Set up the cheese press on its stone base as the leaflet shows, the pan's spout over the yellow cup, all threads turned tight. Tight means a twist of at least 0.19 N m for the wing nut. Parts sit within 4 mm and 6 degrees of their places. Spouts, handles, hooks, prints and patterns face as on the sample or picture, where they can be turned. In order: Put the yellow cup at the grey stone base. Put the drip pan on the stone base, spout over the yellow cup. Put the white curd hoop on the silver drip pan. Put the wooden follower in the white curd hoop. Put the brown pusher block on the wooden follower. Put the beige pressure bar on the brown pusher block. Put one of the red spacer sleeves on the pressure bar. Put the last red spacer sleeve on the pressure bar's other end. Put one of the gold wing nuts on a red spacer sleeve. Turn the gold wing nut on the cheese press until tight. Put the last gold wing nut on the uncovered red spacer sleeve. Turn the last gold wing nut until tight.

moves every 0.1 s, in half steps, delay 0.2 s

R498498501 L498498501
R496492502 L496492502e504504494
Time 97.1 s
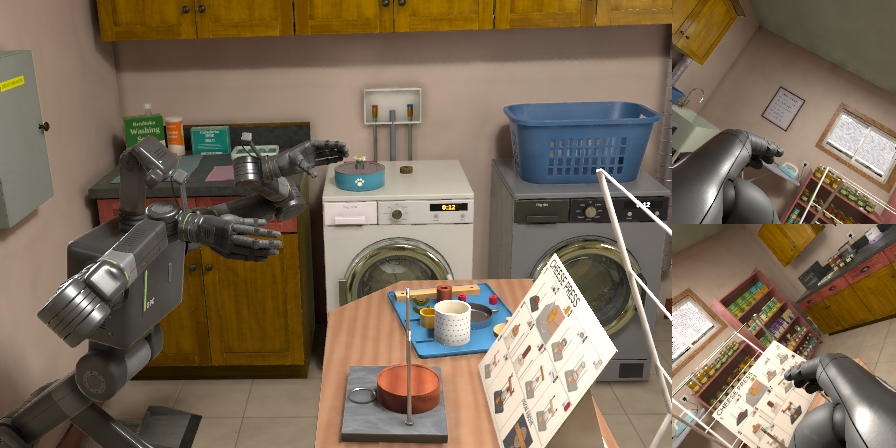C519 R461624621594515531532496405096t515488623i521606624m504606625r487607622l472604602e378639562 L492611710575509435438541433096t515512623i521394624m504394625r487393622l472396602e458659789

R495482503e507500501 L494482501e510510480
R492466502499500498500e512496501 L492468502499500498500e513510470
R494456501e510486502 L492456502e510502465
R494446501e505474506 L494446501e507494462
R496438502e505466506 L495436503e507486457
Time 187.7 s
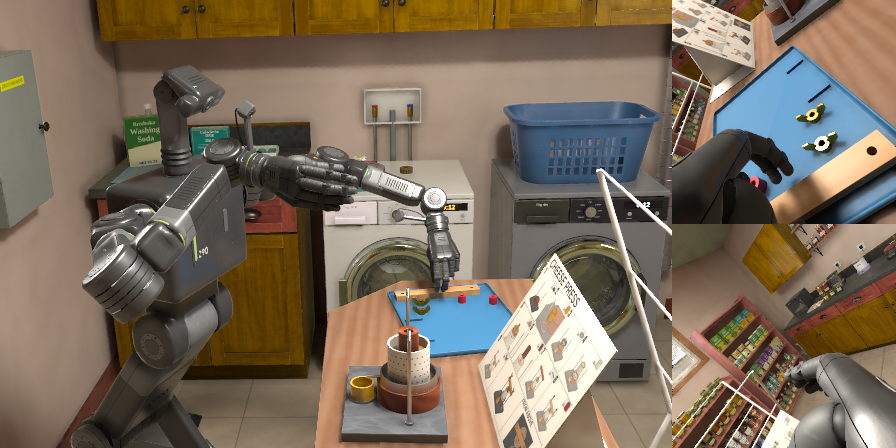C519 R500582569597516516517496401096t515488623i521606624m504606625r487607622l472604602e413612527 L562704729500600500487500599042t515482625i524425625m506425625r490460566l479461560e492630768

L499514498t500496500i500504500m500505500
L497510499t500496500i500504500m500505500
Lt500495500i500504500m500505500
Lt500495500i500504500m500502500
Lt500499499i500499500
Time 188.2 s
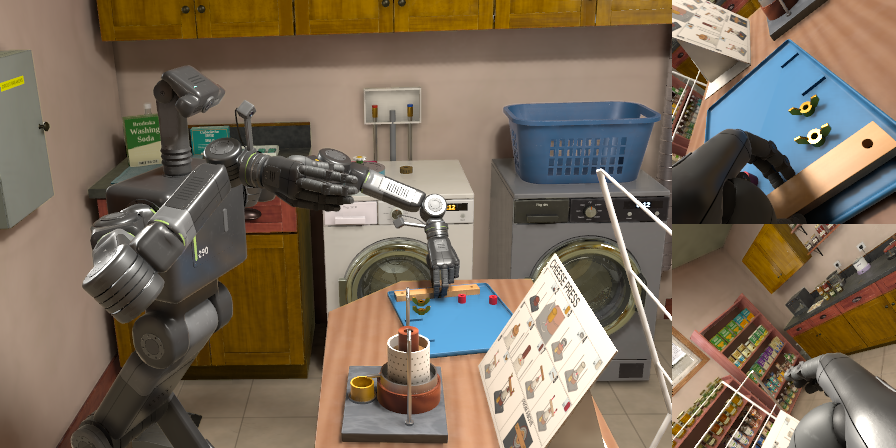C519 R500582569597516516517496401096t515488623i521606624m504606625r487607622l472604602e413612527 L562708729500600500487500599031t515477625i524431625m506432626r490460566l479461560e492632767

Lt501489497i499504499m500505498r500500499l500500499
Lt502478494i498509498m500511496r500500497l500500497
Lt503471490i498514496m499514494l501500497
L499496498t502472491m499514494r500500497
Li499514496m499515494r500500497l501499497
hold
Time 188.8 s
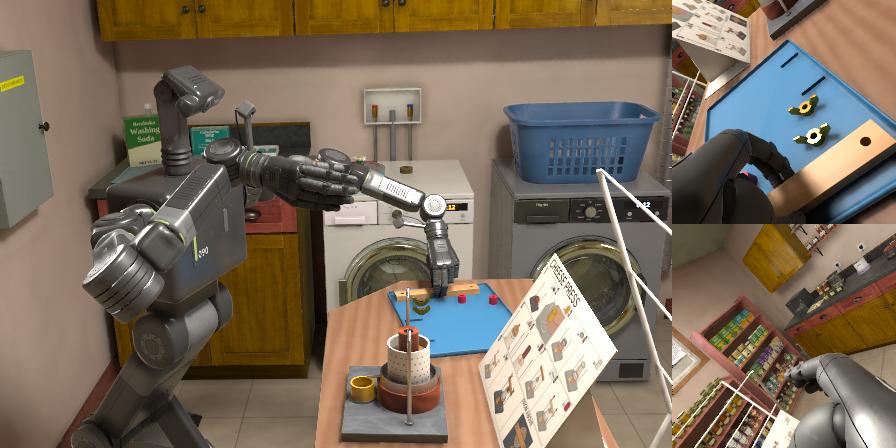C519 R500582569597516516517496401096t515488623i521606624m504606625r487607622l472604602e413612527 L562708729500600500487500599027t516474624i523432625m506433625r490460563l479461557e492632767

Lr500500497
Lr500500497l500500498
L498492496500498500500
L500472491500496500500r500499497l500500498
L502450479500492500500
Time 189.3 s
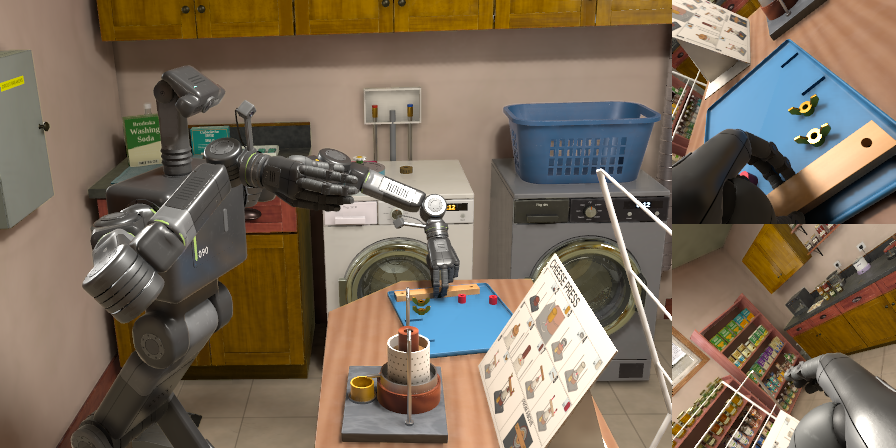C519 R500582569597516516517496401096t515488623i521606624m504606625r487607622l472604602e413612527 L562708729500600500487500599027t515475624i524433625m506433625r490460559l479460553e492632767

L508444446500484500500
L513448413500476500500i498513496r500499499l500499499
L518452390500474500500
L519452388500472500500
L519454388500472500500r499499499l500499499
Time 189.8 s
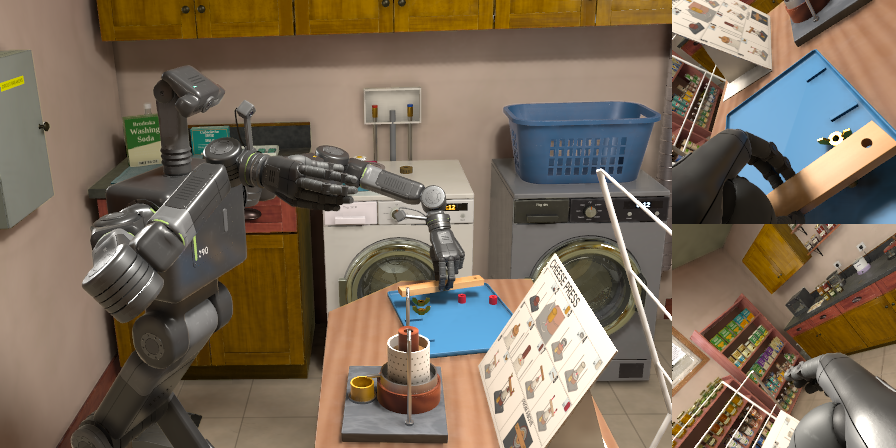C519 R500582569598515516517496401096t515488623i521606624m504606625r487607622l472604602e412612527 L565697714500600500472500596027t515475624i524433625m506433625r490459557l478459552e493629767

L518454386499472498500e537492465
L518454386499472498500e541488459
L515452385500472500500
L512454389500472500500
L508452388500472500500
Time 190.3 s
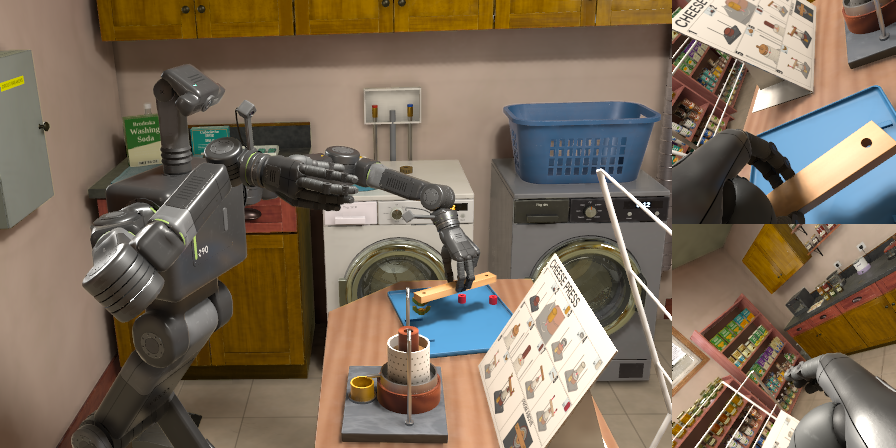C519 R500583569597516516517496401096t515488623i521606624m504606625r487607622l472604602e413611527 L570686686500600500450500587027t515475624i524433625m506433625r490458556l478458551e502627758

L501450387498470501500
L494448388498470501500
L485448390499470498500e538474434
L477446389499470498500e538470425
L469448395500468500500e532472426
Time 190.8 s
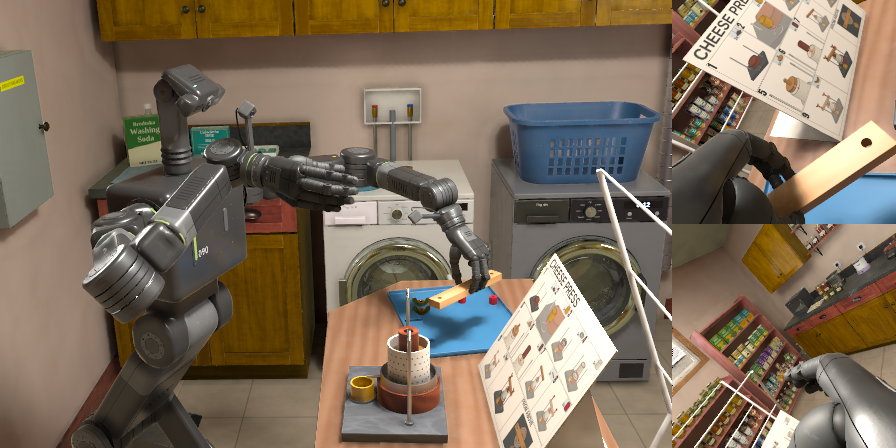C519 R500583569597516516517496401096t515488623i521606624m504606625r487607622l472604602e413612527 L570674657500600500431500572027t515475624i524433625m506433625r490458556l478458551e513624742

L461446397500468500500e530476418
L454446400500470500500e524470418
L446450402500472500500e521466411
L439446407500472500500
L432448410500472500500
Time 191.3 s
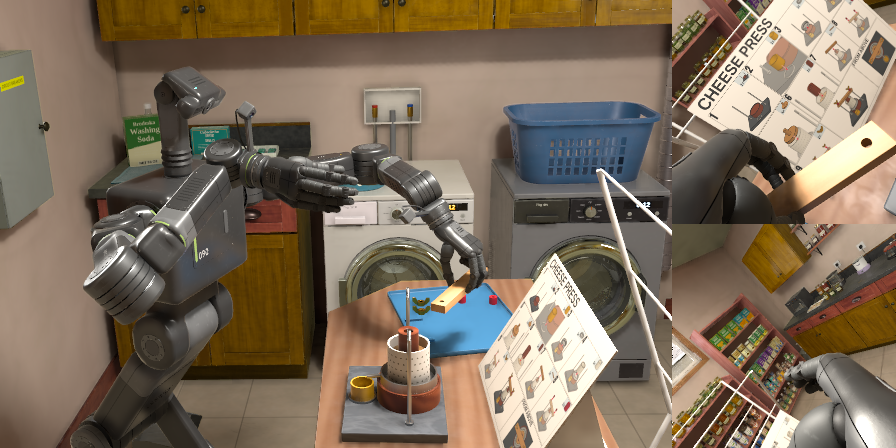C519 R500582568598515516517496401096t515488623i521606624m504606625r487607622l472604602e413612527 L560662632500600500414500552027t515475624i524433625m506433625r490458556l478458551e519616722

L429448414500472500500
L427448415498472501500
L428450416498472501500e488462393
L426452415500472500500e478458387
L428462416500472500500e471466385
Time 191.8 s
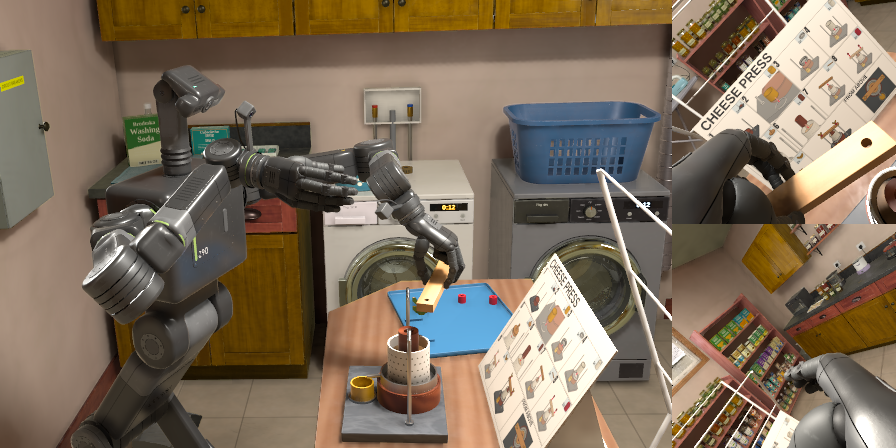C519 R500583568598516516517496401096t515488623i521606624m504606625r487607622l472604602e413612527 L543650610500600500404500529027t515475624i524433625m506433625r490458556l478458551e520608697

L433480423500472500500e468482392
L455514450500478500500e476500425
L477536478500486500500
L494532496
L500514504
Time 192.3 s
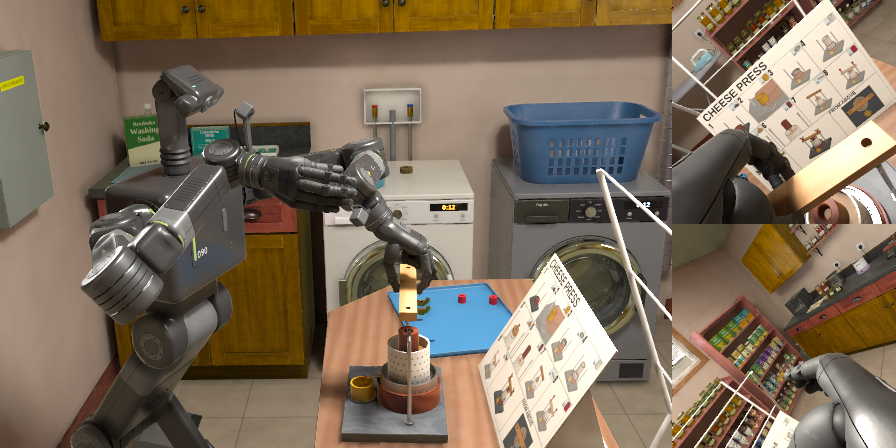C519 R500583568598515516517497401096t515488623i521606624m504606625r487607622l472604602e413611527 L530648593500600500400500509027t515475624i524433625m506433625r490458556l478458551e513604676

hold
hold
hold
L498496501
L499496503
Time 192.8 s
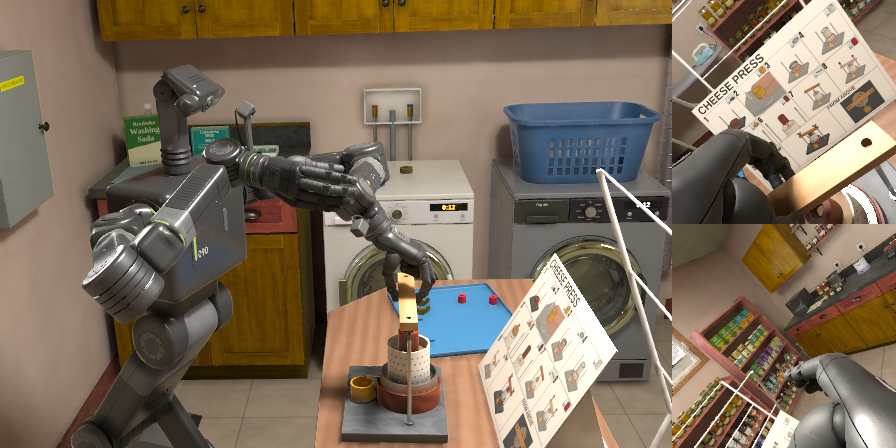C519 R500583568598515516517496401096t515488623i521606624m504606625r487607622l472604602e412611527 L530651594500600500400500509027t515475624i524433625m506433625r490458556l478458551e514605675

L501496506
hold
L498496505500498500500t501472491m500514495r500499500
hold
hold
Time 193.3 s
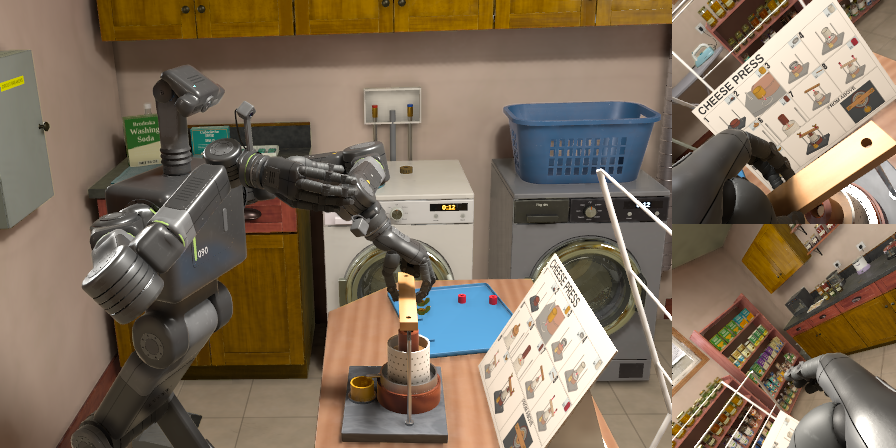C519 R500583568597516516517496401096t515488623i521606624m504606625r487607622l472604602e413611527 L530651594500600500400500508027t515475624i524433625m506433625r490458556l478458551e514605675

hold
L502500504
L503504505498500501500
L505508506
L503508505
L502510504
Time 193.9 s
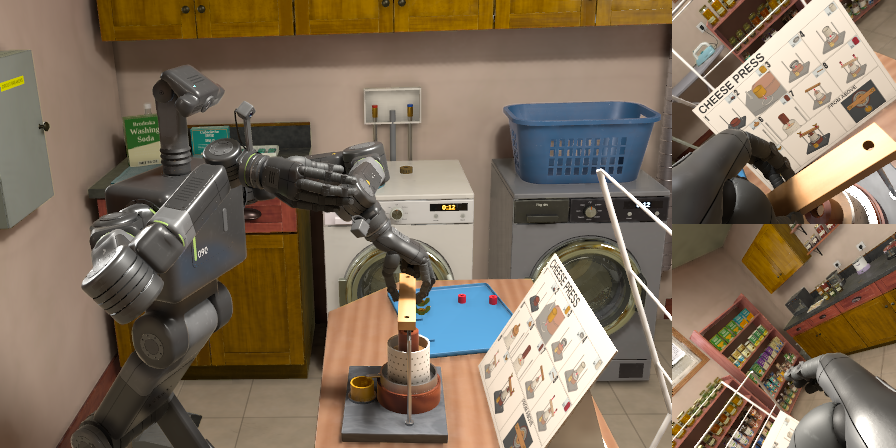C519 R500583568598515516517496401096t515488623i521606624m504606625r487607622l472604602e413611527 L530651594500600500400500508027t514475624i524433625m507432625r490457556l478458551e514606676

L500510504
L500510504
L499510503t503472491
L499508503
hold
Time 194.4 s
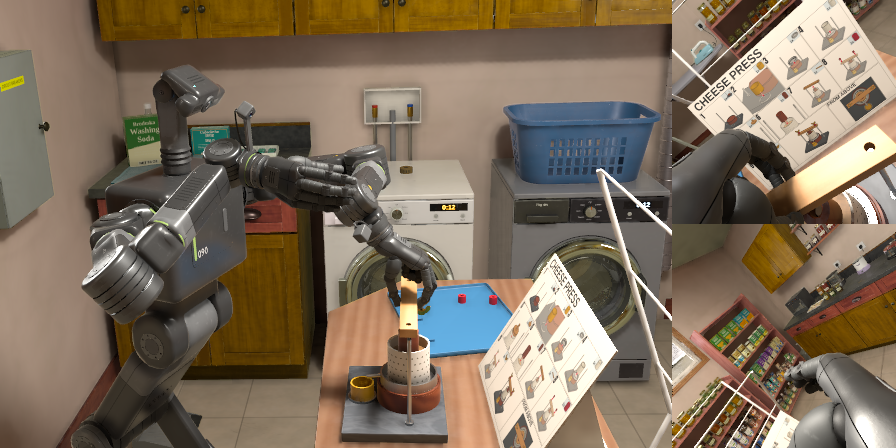C519 R500583568598515516517496401096t515488623i521606624m504606625r487607622l472604602e413611527 L531654594500600500400500508027t514474624i524433625m507432625r490457556l478458551e514608676

hold
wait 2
L497496503498500501500
L498498505t504472491m499515494
hold
hold
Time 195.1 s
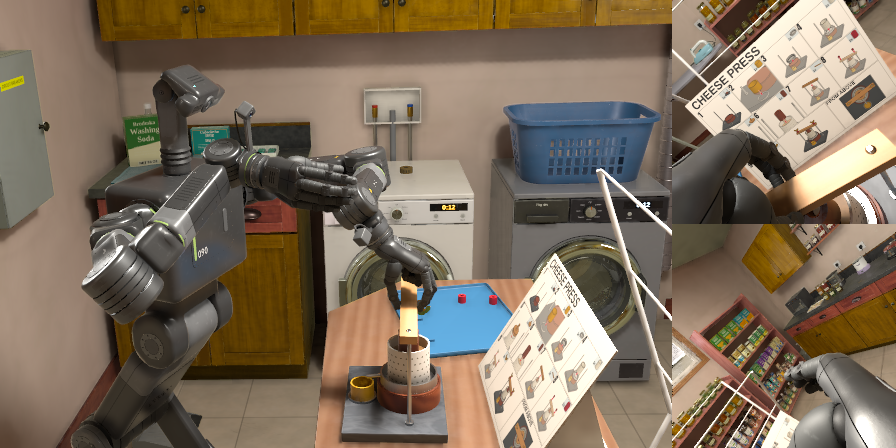C519 R500583568598515516517496401096t515488623i521606624m504606625r487607622l472604602e413611527 L530655594499600499400499508027t514474624i524433625m507432625r490457556l478458551e515608676

hold
L499498503
L499506503
L499516503
L499522503
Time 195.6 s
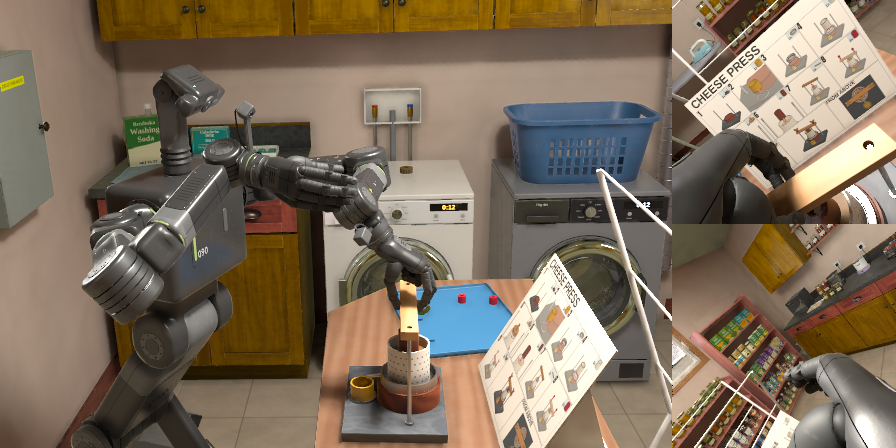C519 R500583568597515516517496401096t515488623i521606624m504606625r487607622l472604602e413611527 L530656594499600499400499508027t515475624i524433625m507433625r490457556l478458551e515609676

L499522503
L499522503
L499522503
L498522505
L497520503
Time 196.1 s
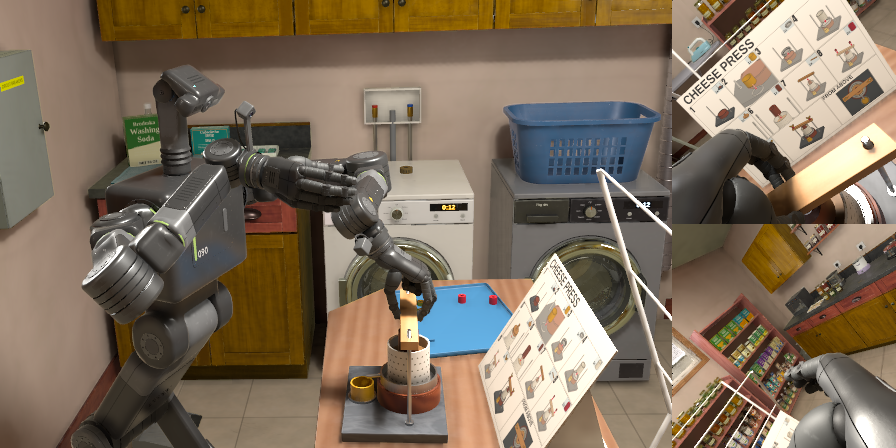C519 R500583568597516516517496401096t515488623i521606624m504606625r487607622l472604602e413611527 L530662594499600499400499508027t515475624i524433625m507433625r490457556l478458551e515612676

L499512503
hold
hold
hold
Lt501485496i499507498m499507497
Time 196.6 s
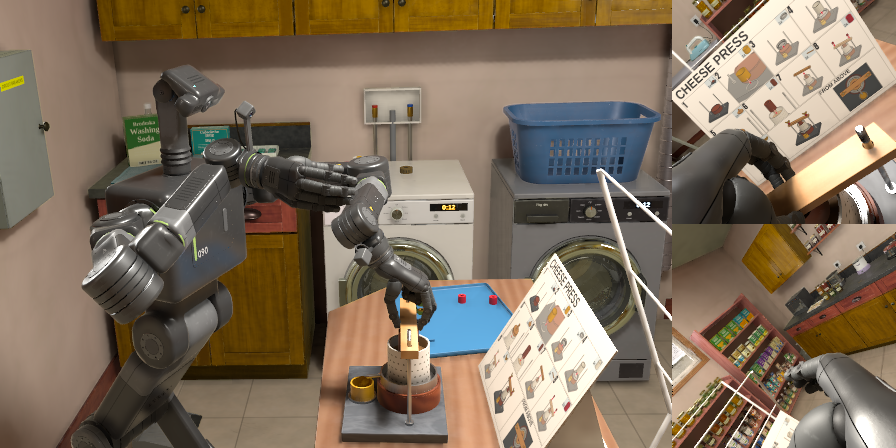C519 R500583568598515516517496401096t515488623i521606624m504606625r487607622l472604602e413611527 L530665594499600499400499508027t515475624i524433625m507433625r490457556l478458551e515614676

Lt500501500i500501500m500501500
Li500499500m500499500
Lt500501500i500498500m500498500
Lt500501500i500497500m500497500
Lt500502500i500497500m500497500
Lt500505500i500495500m500495500r500501502l500501503
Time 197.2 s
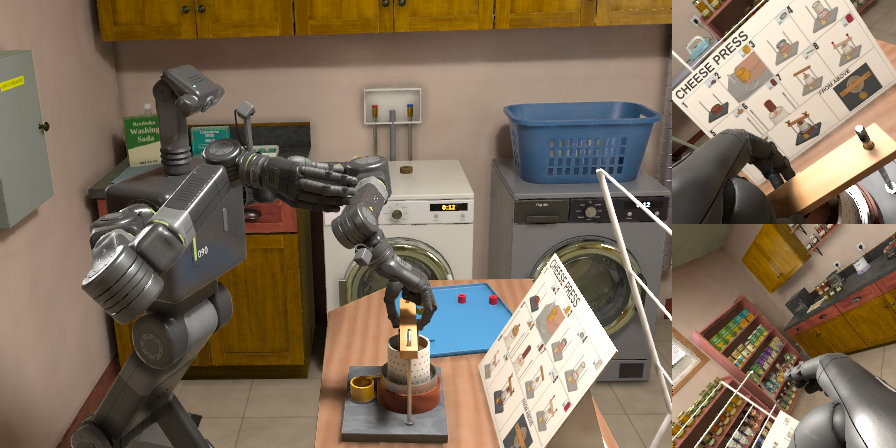C519 R500583568598515516517496401096t515488623i521606624m504606625r487607622l472604602e413611527 L530665594499600499400499508032t515477625i524431625m506431626r490457556l478458551e515614676

Lt500503500i500497500r500502506
Lr500501505l501502506
Lr500501503
L499490503r500500502l500500503
L499476503i500499500r500500502l500500502
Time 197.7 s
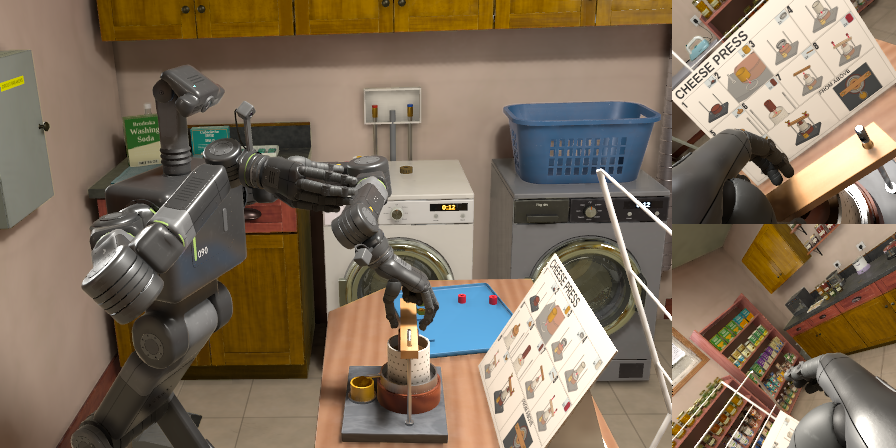C519 R500583568597515516517496401096t515488623i521606624m504606625r487607622l472604602e413611527 L530665594499600499400499508040t515481625i524426625m506425626r490459561l478460555e515614676

L499464503r500500502
L499462503r500500502l501500502
L500472504r500500502
L499486503l501500501
hold
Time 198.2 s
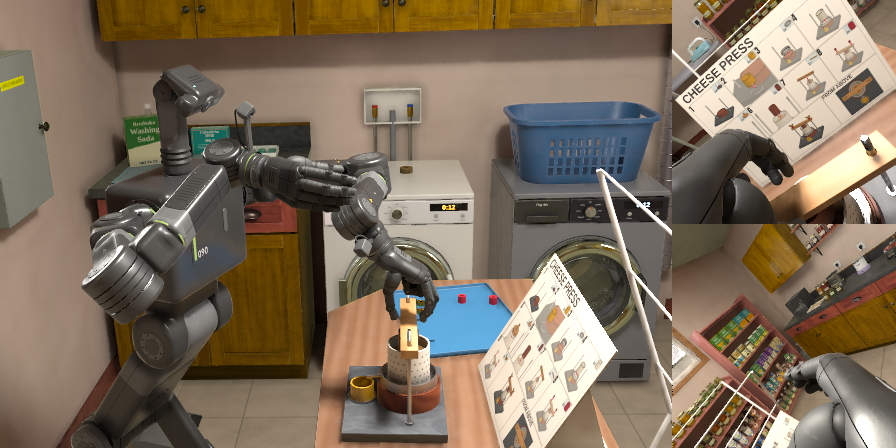C519 R500583568598515516517496401096t515488623i521606624m504606625r487607622l472604602e413611527 L530659594499600499400499508041t515481625i524426625m506425626r490459564l478461559e515611676

Lr500501501
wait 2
Lt500503500i499496501m500505498
Lt500512501i497485502m499518487
Lt500523501i495477501m499530467
Lt501527499i495474498m500524458
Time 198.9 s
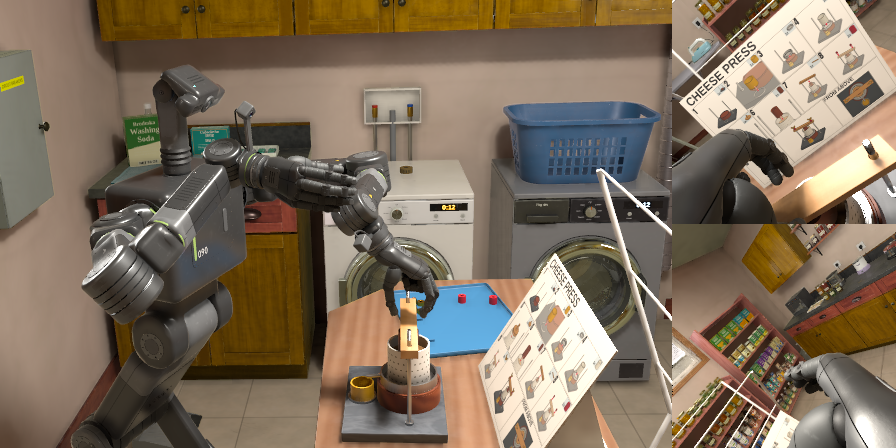C519 R500583568597515516517496401096t515488623i521606624m504606625r487607622l472604602e413611527 L530659594499600499400499508042t515482625i523423626m506428624r490460566l479461559e515611676

Lt501520497i494483496m501512464
hold
Lm500500492
hold
hold
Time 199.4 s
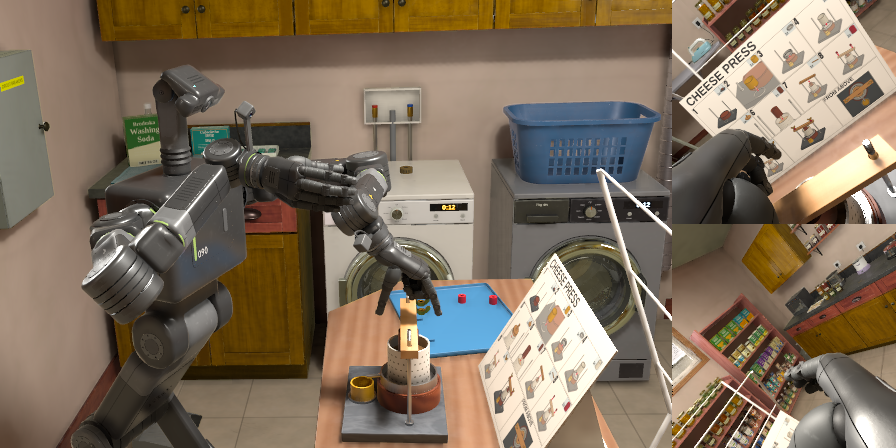C519 R500583568597515516517496401096t515488623i521606624m504606625r487607622l472604602e413611527 L530659594499600499400499508071t515512623i516395624m506456576r490460566l479461559e515611676

L508472512495494498500t500493501i500510502
L519452527491488495500t500487501i500516502
L543466551487484495500t500485501i500517501e515486551
L565500569487484495500t500487500i500513500e521504574
L580524582485484496500t500487500i500513500e523518582
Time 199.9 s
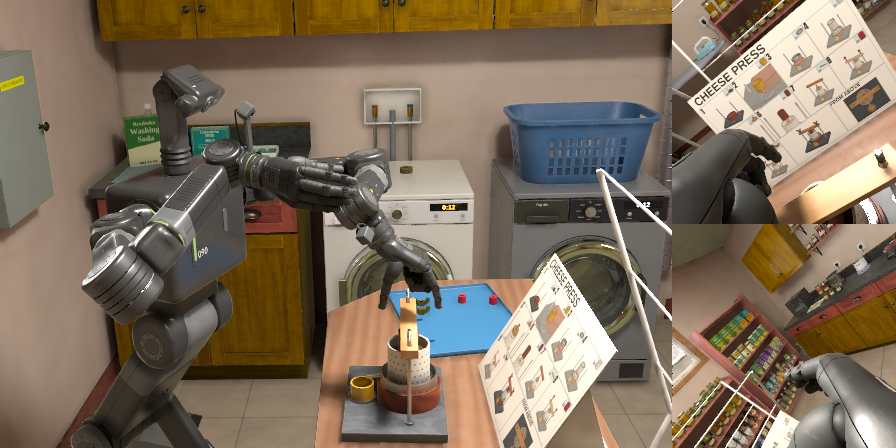C519 R500583568598515516517497401096t515488623i521606624m504606625r487607622l472604602e413611527 L533653597501600495400501503057t515503624i515407625m506456574r490460566l479461559e516609681

L582532583485484496500t500486500i500512500
L582536583487482495500t500489500i500505500
L580536582487482495500t500496500i500504500
L576534584486482493500t500498500
L573534585486484493500t500502500i500501500e499528580
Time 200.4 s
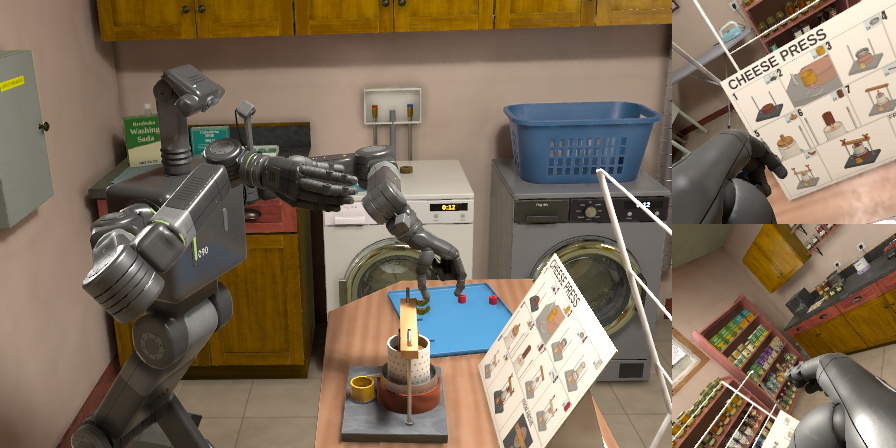C519 R500583568597516516517496401096t515488623i521606624m504606625r487607622l472604602e412612527 L553660616506598484401504488030t515484624i515423625m506456574r490460566l479461559e521615702

L569538592486482493500t500493499i500508499m500500499r500500499l500500499e495526579
L562538595485482496500t500499500i500501500m501500500r500500501l500501500e489524582
L553536601484482494500t500492499i500507499m500500499r500500499e486524579
L546536604486482493500t500501501i500497501m500500501r500500501l500500501e480526584
L536538607486482493500t500501500e475524584
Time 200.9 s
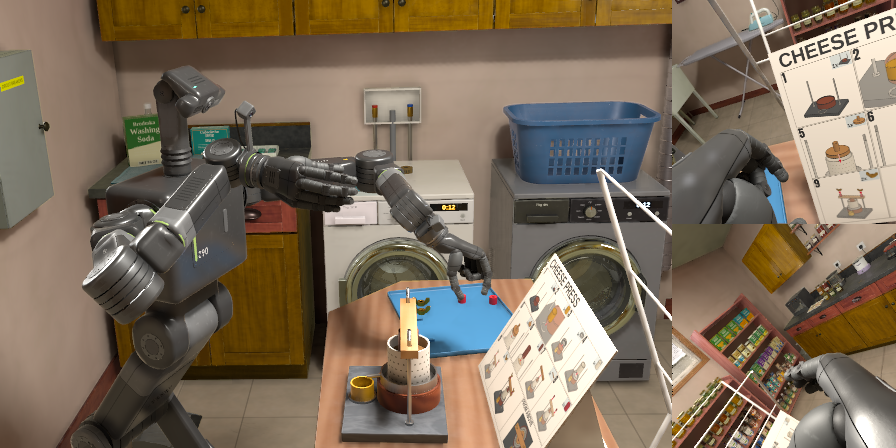C519 R500582568597515516517496401096t515488623i521606624m504606625r487607622l472604602e412611527 L572669638514595473404506472024t515481624i515427625m506456574r490460566l479461559e519622723

L528538608484482494500e469524585
L517538613485482496500e462520588
L510534612487482495500e456516586
L501536616487482495500e451514584
L494536615486482493500e446512582
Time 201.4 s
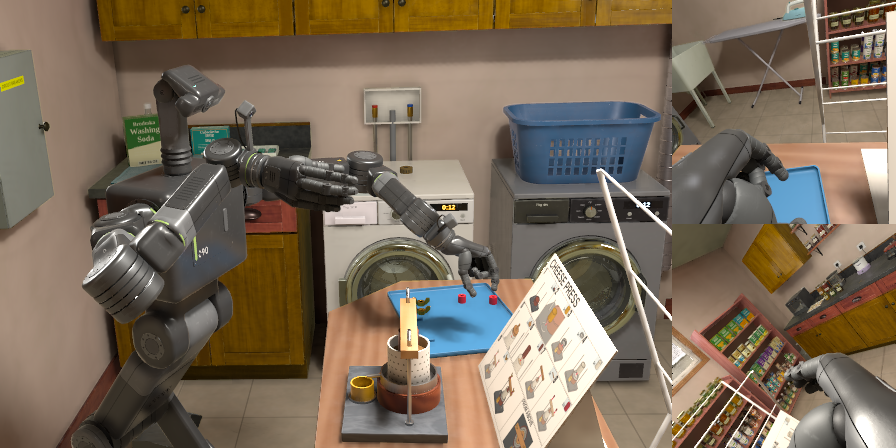C519 R500582569597516516517496401096t515488623i521606624m504606625r487607622l472604602e412611527 L580679664523590464410506457026t515481624i516425626m506456575r490460566l479461560e511627744

L488534613486482493500e443504577
L486534612487484495500
L487534614487484495500
L487532614487484495500
L485532611487484495500
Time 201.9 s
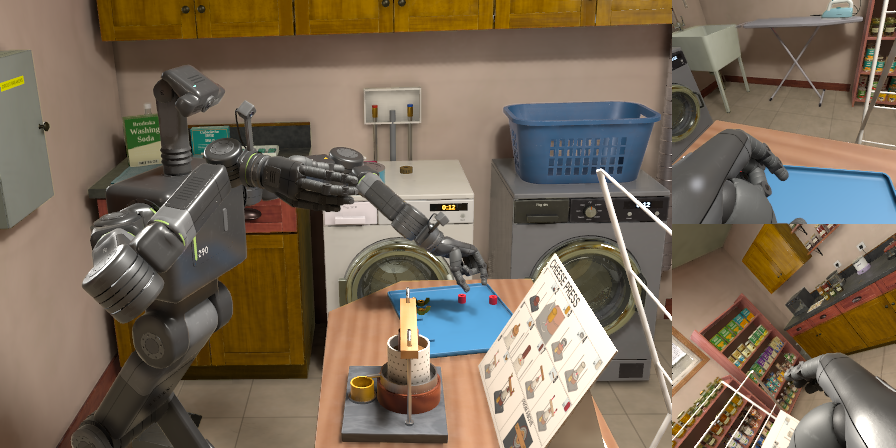C519 R500583569597516516517496401096t515488623i521606624m504606625r487607622l472604602e412612527 L579688693533584457418504443026t515482624i516425626m506456575r490460566l479461560e497629763

L486532603488484497500
L489538576490488498500
L493538547495492498500
L496526520
L500510504
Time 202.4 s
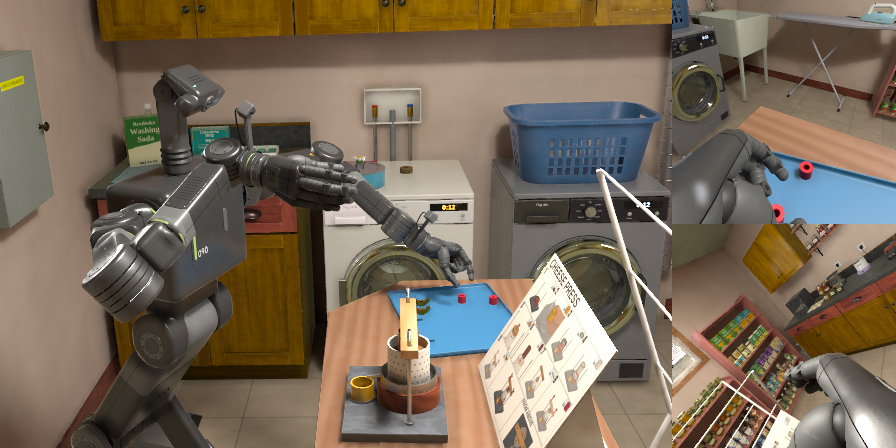C519 R500582569597515516517496401096t515488623i521606624m504606625r487607622l472604602e412612527 L577697717541578453425500433026t515482624i516425626m506456575r490460566l479461560e487628772

L499500498
hold
hold
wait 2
L499496494
hold
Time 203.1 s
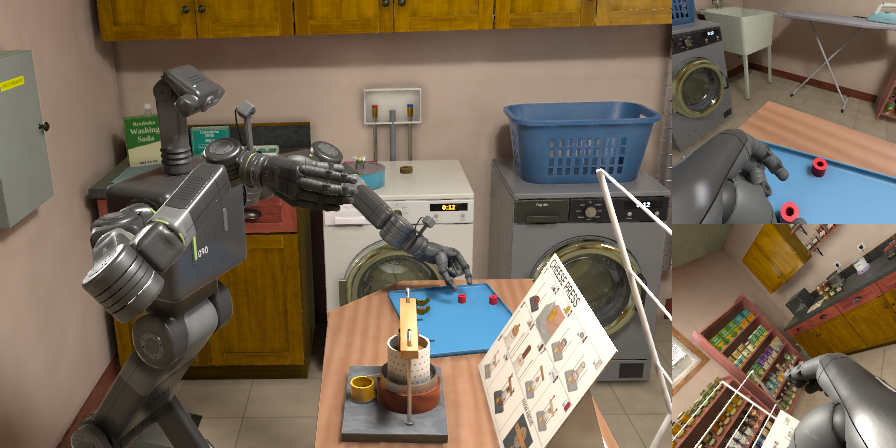C519 R500582569597516516517496401096t515488623i521606624m504606625r487607622l472604602e413612527 L577700719542578454426500433026t515482624i516425626m506456575r490460566l479461560e487628772

hold
L499498498
hold
L499498498
L499502498t500496500i500505499
L497514497t500495500i500506499
L497524497
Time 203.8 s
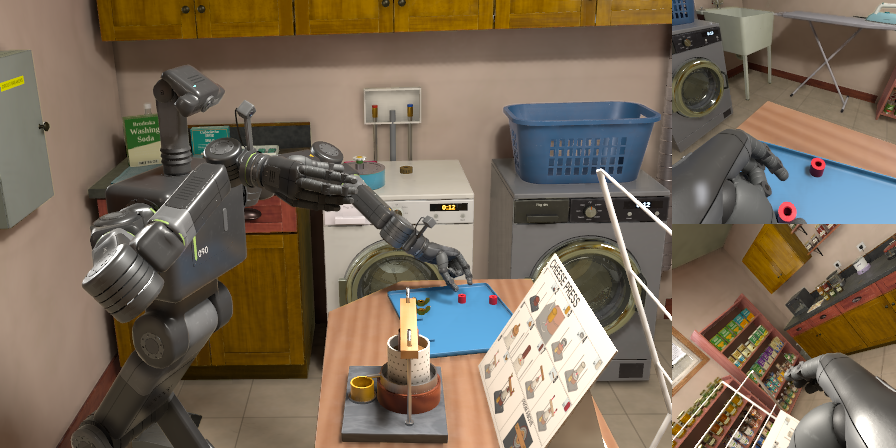C519 R500582569597516516517496401096t515488623i521606624m504606625r487607622l472604602e413612527 L577700718542578454426500433026t515482624i516425626m506456575r490460566l479461560e487628772

L497528497t500496500i500504500
L499526498t500497500
L499526498t499497500i499503500
L499522498t499497500i499503500
Lt500497500i500504500
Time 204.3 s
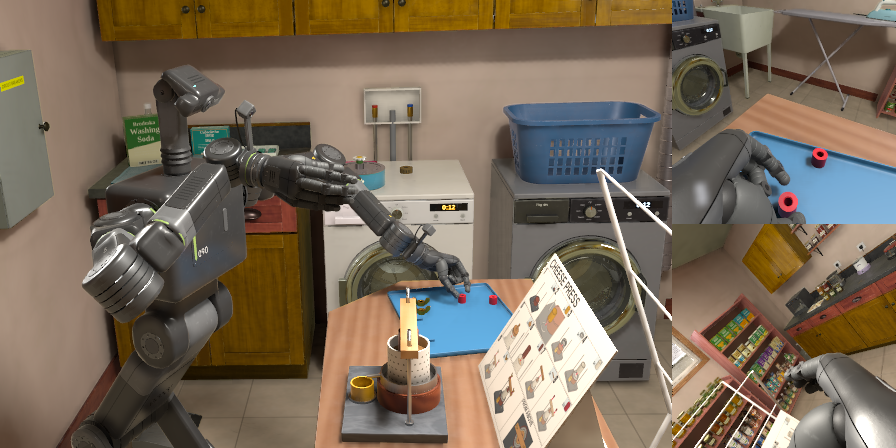C519 R500582569597516516517496401096t515488623i521606624m504606625r487607622l472604602e413612527 L577706718542578454426500433016t515475624i516432625m506456575r490460566l479461560e489631770

L497500499499498498500t500496500i500504500
Lt500496500i500504500
L497498499500500500500t500496500i500504500
L500498500t500496500i500504500
Lt500498499i500503499m500500499r500500499
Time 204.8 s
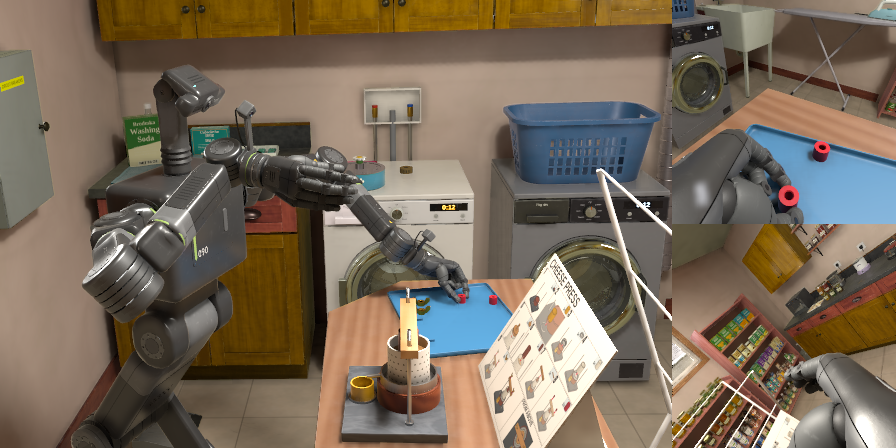C519 R500582569597516516517496401096t515488623i521606624m504606625r487607622l472604602e413612527 L577709718543578454427500432010t515471624i515436625m506456575r490460566l479461560e489631770

Lt501494498i501506498m500500497r500500498l500500498
Lt501489497i502510497r500500497l501500497
Lm500500497r500500497
Li502510497m500500497r500500497l501499497
Lm500500497r500500497
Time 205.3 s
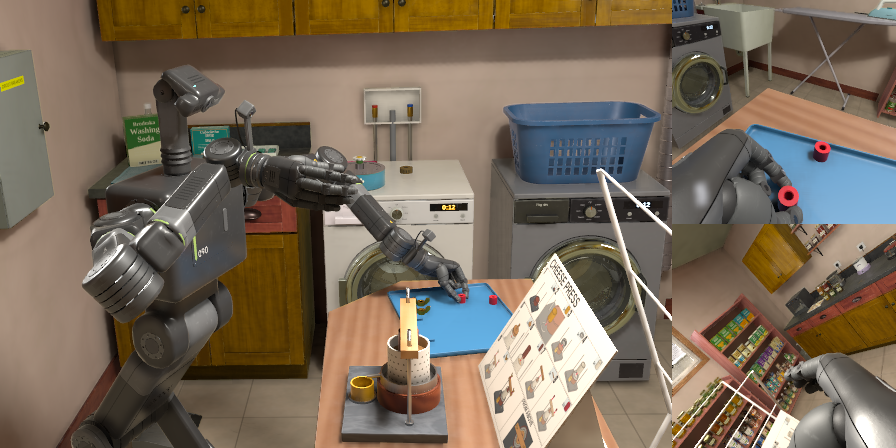C519 R500582569597516516517496401096t515488623i521606624m504606625r487607622l472604602e413612527 L577709718542578454426500432007t515469624i516438625m506456572r490460564l479461558e489631770

Lm500500497r500500497l500500498
Lm500500497r500500497l500500498
hold
L497488499m500500497r500499497l500499498
L499464498500502500500
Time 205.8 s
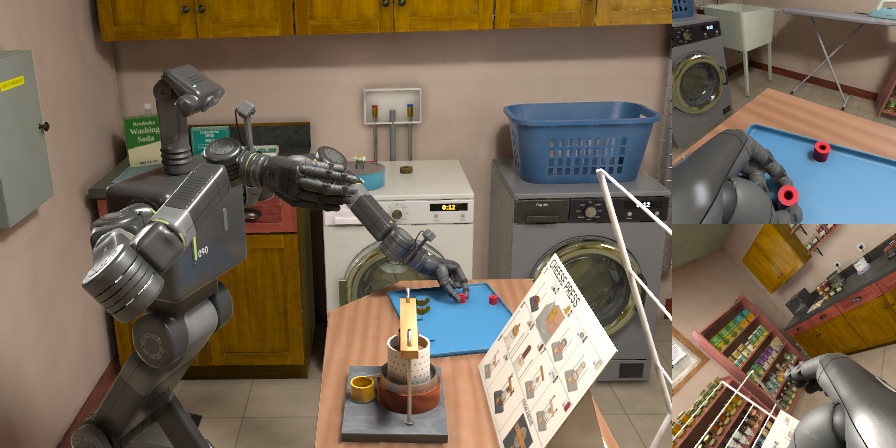C519 R500582569597516516517496401096t515488623i521606624m504606625r487607622l472604602e413612527 L577709718542578454426500432007t515469624i516438625m506456567r490460559l479460554e489631770

L498440490500504500500m500500497l500499498
L495430465500510500500
L490432436500514500500t502490497m500499498r500499499
L488444408500516500500e520494486
L486456394500514500500e534502473
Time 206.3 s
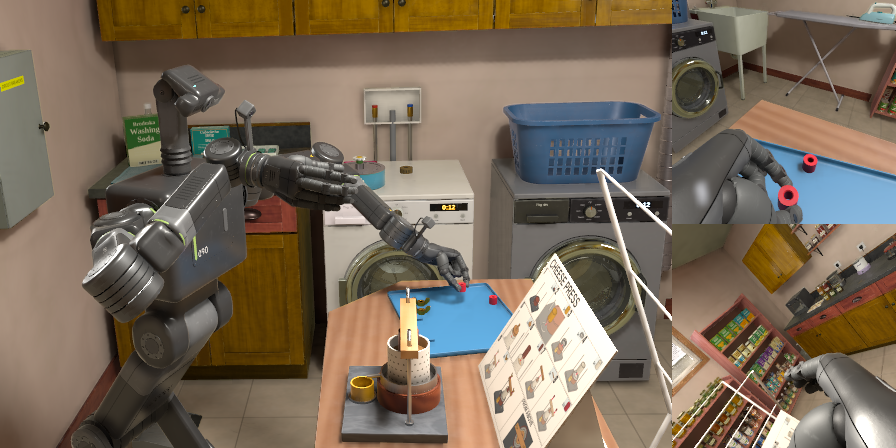C519 R500582569598515516517496401096t515488623i521606624m504606625r487607622l472604602e413612527 L576696712540578451423500437007t515469624i516438625m506456564r490459557l478459552e487628772

L486462390500514500500r499499499l500499499e541504465
L486464388500514500500
L486464388500514500500
L485464386500514500500
L485464390500514500500
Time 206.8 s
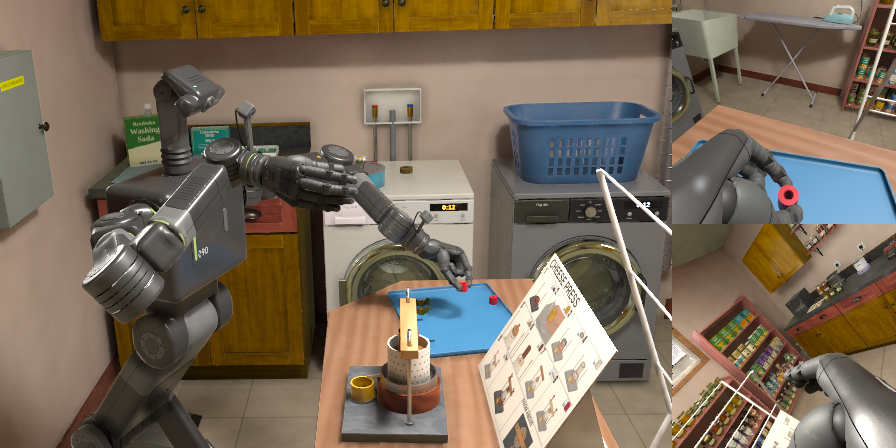C519 R500583569597516516517496401096t515488623i521606624m504606625r487607622l472604602e413612527 L572687685533578447415500447007t516469624i516438625m506455563r490458556l478458551e497629763

L484462389499516498500e546500443
L479462388499516498500e547494439
L477462389500516500500
L474464391500514500500
L473462394500514500500
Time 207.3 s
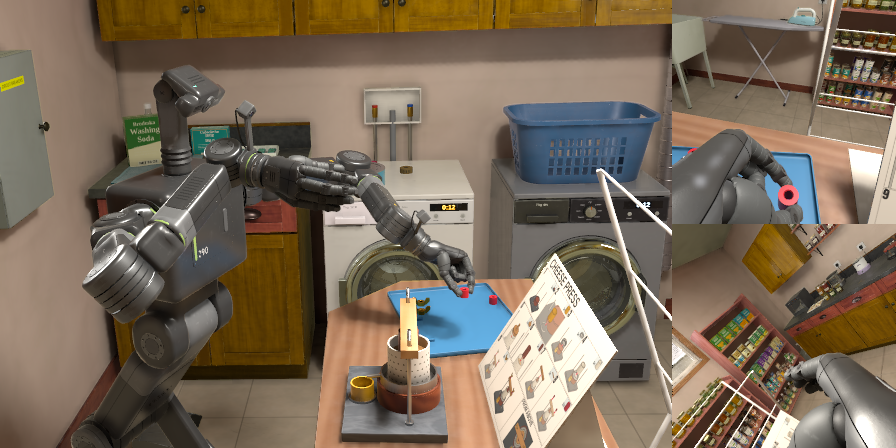C519 R500583569597516516517496401096t515488623i521606624m504606625r487607622l472604602e413612527 L567678657526578443409500458007t516469624i516438625m506455563r490458556l478458551e509629748

L468462393500514500500
L465460395500514500500e533488423
L460460395500514500500e529484420
L458460396500514500500e525486420
L457462397500516500500e521484417
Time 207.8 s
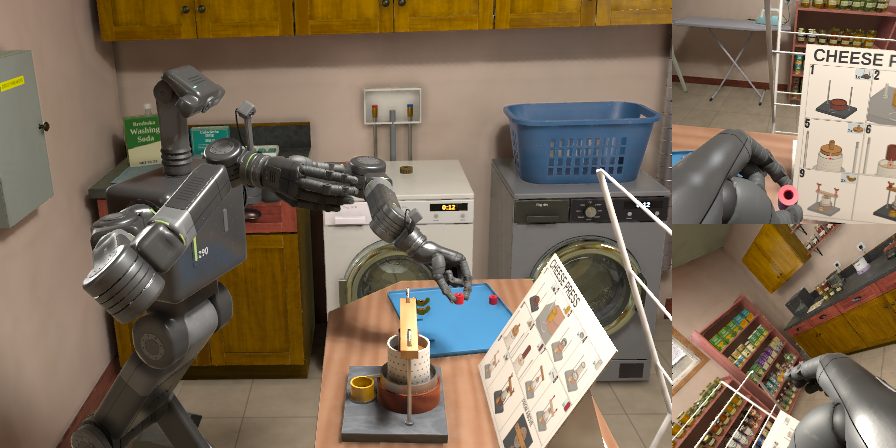C519 R500583568597516516517496401096t515488623i521606624m504606625r487607622l472604602e413612527 L559669630519578440405500470007t516469624i516438625m506455563r490458556l478458551e517628730

L454462400497516499500e516486420
L450462402499514498500e512484417
L448460403500514500500e508484417
L447462404500514500500e503482417
L446460406498514501500e498482415
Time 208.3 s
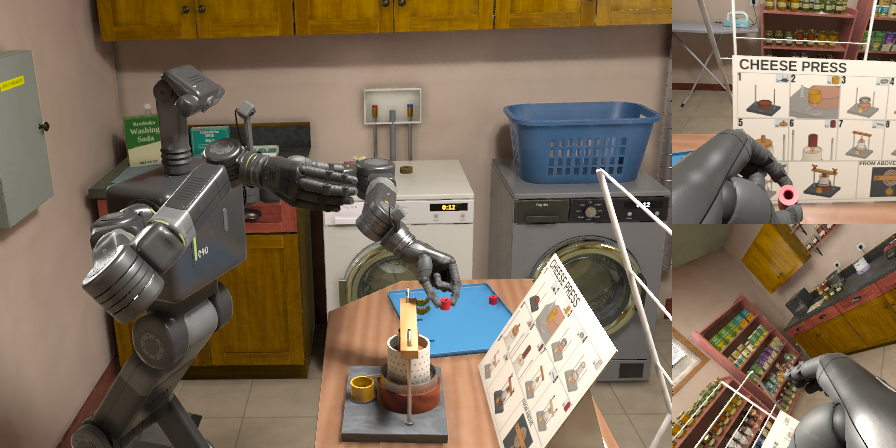C519 R500583568597516516517496401096t515488623i521606624m504606625r487607622l472604602e413612527 L547660604511578438402500482007t516469624i516438625m506455563r490458556l478458551e521624709

L446460406498514501500e494480415
L446462406500514500500e488482413
L449462409499514498500e484482413
L452468416499512498500e481486421
L463494440500510500500e484496441
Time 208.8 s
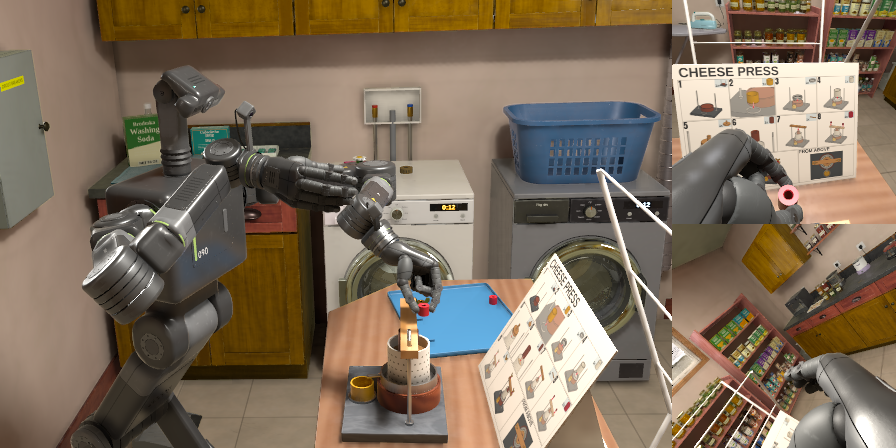C519 R500582568598515516517496401096t515488623i521606624m504606625r487607622l472604602e413611527 L534650580504578437400500494007t516469624i516438625m506455563r490458556l478458551e519619687

L476506463
L490510487
L497504499498502501500
hold
hold
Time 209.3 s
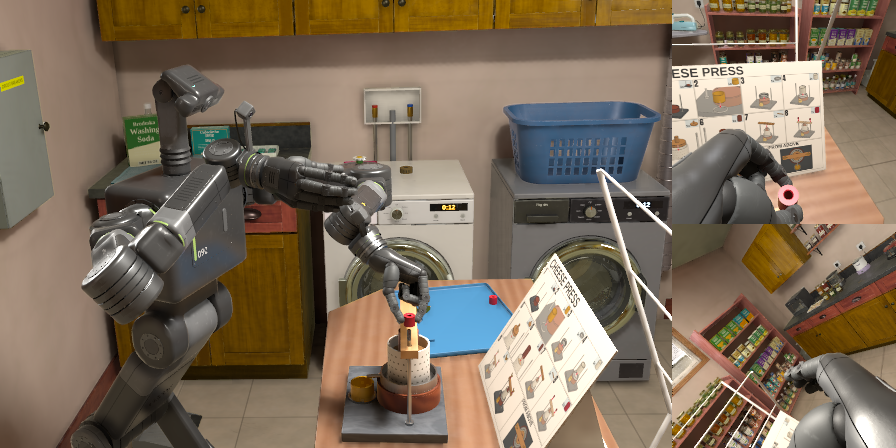C519 R500583568597516516517496401096t515488623i521606624m504606625r487607622l472604602e413611527 L528651570501578437400500499007t516469624i516438625m506455563r490458556l478458551e517619678

hold
hold
hold
L499498507
hold
hold
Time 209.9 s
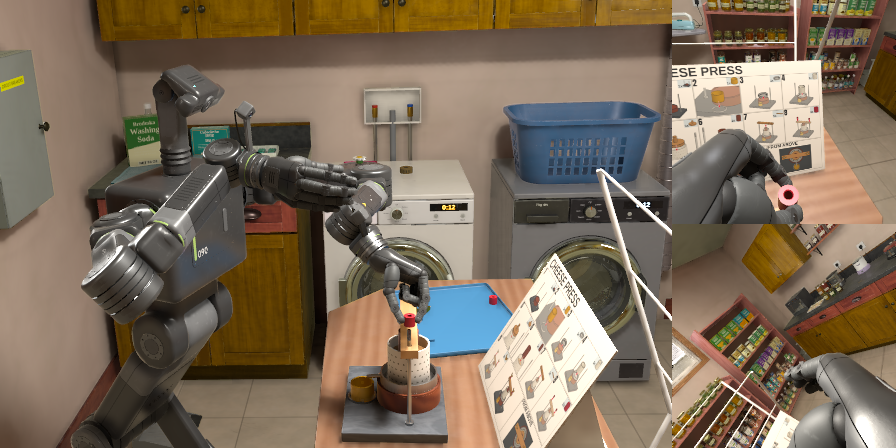C519 R500583568598515516517497401096t515488623i521606624m504606625r487607622l472604602e413611527 L528651570500578437400500499007t516469624i516438625m506455563r490458556l478458551e517619679

hold
hold
L497500503502500499500
L497504503
L496506502503500497500
L498508501
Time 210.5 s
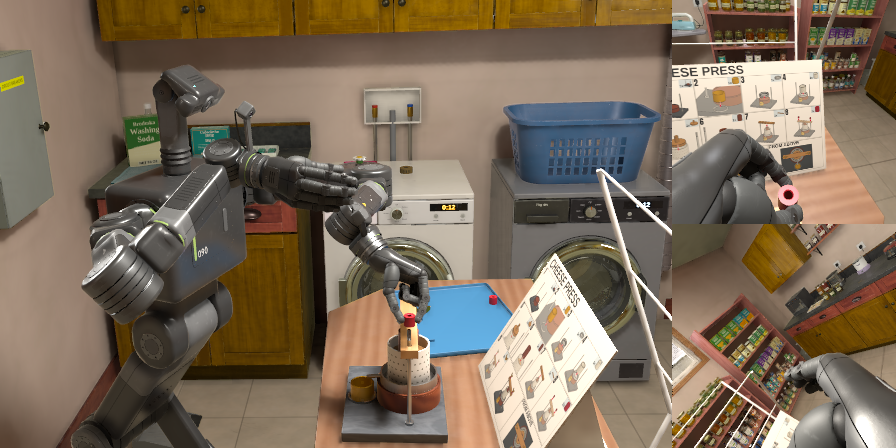C519 R500583568597515516517496401096t515488623i521606624m504606625r487607622l472604602e413611527 L528652571500578438400500499007t516469624i516438625m506455563r490458556l478458551e517619679

L499508503
L499510503
L499510503
L499510503
L500510504
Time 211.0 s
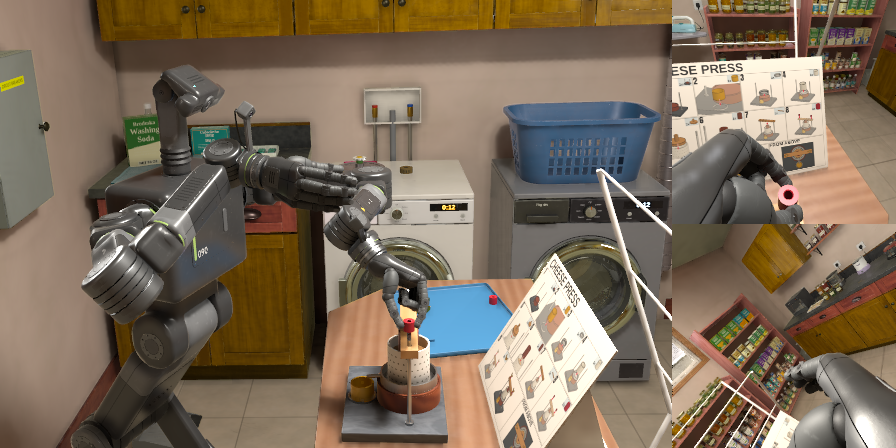C519 R500583568597515516517496401096t515488623i521606624m504606625r487607622l472604602e413611527 L528654571501579438400501499007t516469624i516438625m506455563r490458556l478458551e517621678

L500510504
L499510503
L499510503
L499510503
L499510503
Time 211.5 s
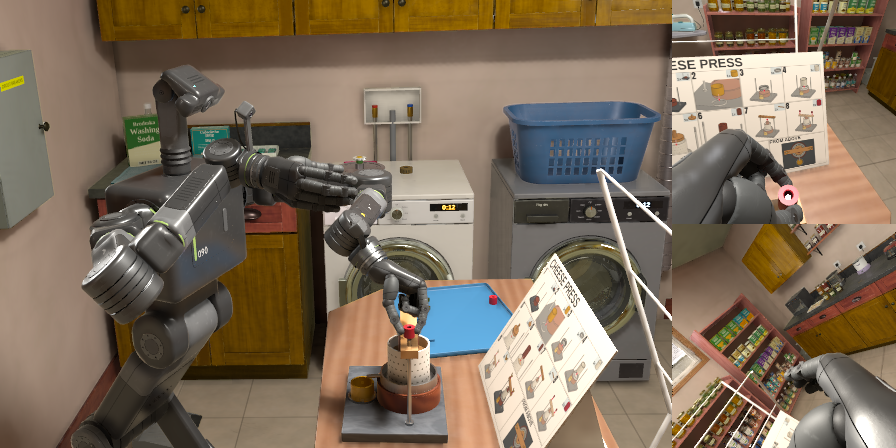C519 R500583568597515516517496401096t515488623i521606624m504606625r487607622l472604602e413611527 L528658571501579438400501499007t516469624i516438625m506455563r490458556l478458551e517623678

L499510503
L499510503
L499510503
L499510503
L497506503t502490498i500510497r500499500
